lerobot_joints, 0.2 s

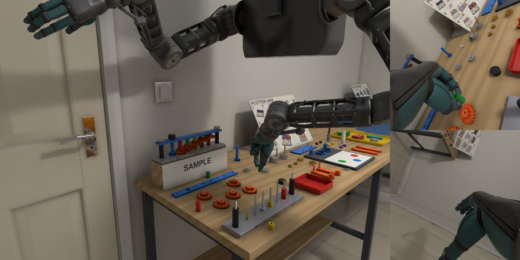R joints 63 11 -46 79 0 -80 -29, 744 -135 534, 53 -72 -44, 75 64 -15, 96, tips 15 -12 123, 21 106 124, 4 106 125, -13 107 122. L joints 10 42 -71 119 53 -57 -68, 164 26 102, 11 -9 -99, 58 81 -1, 8, tips 15 -36 124, 24 -60 125, 6 -58 124, -10 -42 58. Torso joints 634. Base. Camera 923 579 451, -62 -75 -23, -77 64 -2
{"right_j1.pos": 63.1, "right_j2.pos": 10.6, "right_j3.pos": -45.6, "right_j4.pos": 79.3, "right_j5.pos": -0.3, "right_j6.pos": -79.6, "right_j7.pos": -29.3, "right_grip.pos": 100, "right_thumb_x.pos": 15.0, "right_thumb_y.pos": -12.0, "right_thumb_z.pos": 123.1, "right_index_x.pos": 21.1, "right_index_y.pos": 105.6, "right_index_z.pos": 124.2, "right_middle_x.pos": 3.9, "right_middle_y.pos": 106.3, "right_middle_z.pos": 125.3, "right_ring_x.pos": -12.5, "right_ring_y.pos": 106.7, "right_ring_z.pos": 121.6, "left_j1.pos": 9.8, "left_j2.pos": 41.7, "left_j3.pos": -70.8, "left_j4.pos": 119.1, "left_j5.pos": 52.7, "left_j6.pos": -56.6, "left_j7.pos": -68.0, "left_grip.pos": 8, "left_thumb_x.pos": 15.2, "left_thumb_y.pos": -36.0, "left_thumb_z.pos": 123.9, "left_index_x.pos": 24.1, "left_index_y.pos": -59.7, "left_index_z.pos": 125.2, "left_middle_x.pos": 6.2, "left_middle_y.pos": -58.2, "left_middle_z.pos": 124.2, "left_ring_x.pos": -9.9, "left_ring_y.pos": -42.3, "left_ring_z.pos": 58.3, "t1.pos": 634.4, "forward.pos": 0.0, "left.pos": 0.0, "turn_left.pos": 0.0}

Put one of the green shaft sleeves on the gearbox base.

{"right_j1.pos": 63.1, "right_j2.pos": 10.6, "right_j3.pos": -45.6, "right_j4.pos": 79.3, "right_j5.pos": -0.3, "right_j6.pos": -79.6, "right_j7.pos": -29.3, "right_grip.pos": 100, "right_thumb_x.pos": 14.9, "right_thumb_y.pos": -12.0, "right_thumb_z.pos": 123.1, "right_index_x.pos": 21.1, "right_index_y.pos": 105.6, "right_index_z.pos": 124.3, "right_middle_x.pos": 3.9, "right_middle_y.pos": 106.3, "right_middle_z.pos": 125.3, "right_ring_x.pos": -12.6, "right_ring_y.pos": 106.7, "right_ring_z.pos": 121.6, "left_j1.pos": 8.9, "left_j2.pos": 50.5, "left_j3.pos": -66.6, "left_j4.pos": 122.8, "left_j5.pos": 57.8, "left_j6.pos": -52.3, "left_j7.pos": -67.9, "left_grip.pos": 0, "left_thumb_x.pos": 16.2, "left_thumb_y.pos": -41.8, "left_thumb_z.pos": 122.1, "left_index_x.pos": 23.2, "left_index_y.pos": -55.0, "left_index_z.pos": 123.6, "left_middle_x.pos": 6.1, "left_middle_y.pos": -57.6, "left_middle_z.pos": 123.9, "left_ring_x.pos": -9.9, "left_ring_y.pos": -42.5, "left_ring_z.pos": 57.4, "t1.pos": 634.4, "forward.pos": -0.1, "left.pos": 0.0, "turn_left.pos": 0.0}
